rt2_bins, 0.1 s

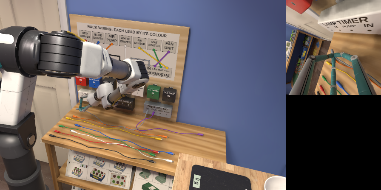R 632 47 811, 29 68 -67, -26 -62 -74, 0, tips 0 -2 200, 5 4 201, -5 4 201. Base. Camera -521 -507 1629, 86 12 -50, 17 -99 4

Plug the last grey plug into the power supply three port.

0 119 120 141 132 132 118 169 128 129 127 126 127 127 129 127 126 128 128 128
